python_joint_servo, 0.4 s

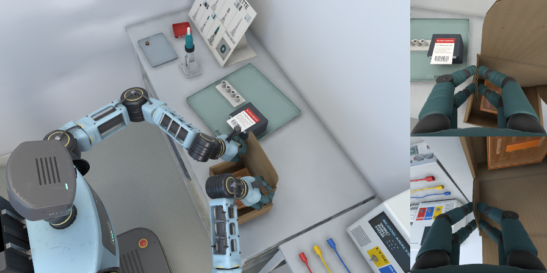R joints 74 27 -67 101 35 -95 -19, 603 -100 188, 69 -11 -72, 17 99 1, 0, tips 19 -11 130, 19 3 129, -19 7 131, -19 -7 131. L joints 81 26 -75 99 -140 92 -14, 603 82 189, 68 11 -72, 17 -98 1, 0, tips 18 5 130, 19 -9 131, -19 -10 131, -19 4 129. Torso joints 633. Base. Camera 274 -364 1174, 21 47 -86, 91 -41 0
right.servo_j([1.297, 0.479, -1.174, 1.768, 0.619, -1.652, -0.335])
right.gripper.move(0.000)
right.move_thumb(0.019, -0.011, 0.130)
right.move_index(0.019, 0.003, 0.129)
right.move_middle(-0.019, 0.007, 0.131)
right.move_ring(-0.019, -0.007, 0.131)
left.servo_j([1.414, 0.448, -1.306, 1.725, -2.440, 1.612, -0.247])
left.gripper.move(0.000)
left.move_thumb(0.018, 0.005, 0.130)
left.move_index(0.019, -0.009, 0.131)
left.move_middle(-0.019, -0.010, 0.131)
left.move_ring(-0.019, 0.004, 0.129)
torso.move(0.633)
base.move(0.000, 0.000, 0.000)

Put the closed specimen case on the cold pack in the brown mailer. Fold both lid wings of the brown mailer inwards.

right.servo_j([1.284, 0.463, -1.202, 1.813, 0.545, -1.694, -0.237])
right.move_thumb(0.019, -0.005, 0.127)
right.move_index(0.019, -0.004, 0.125)
right.move_middle(-0.019, -0.004, 0.125)
right.move_ring(-0.019, 0.008, 0.124)
left.servo_j([1.399, 0.477, -1.329, 1.803, -2.498, 1.620, -0.195])
left.move_thumb(0.018, 0.000, 0.128)
left.move_index(0.019, 0.006, 0.124)
left.move_middle(-0.019, 0.001, 0.126)
left.move_ring(-0.019, -0.007, 0.124)
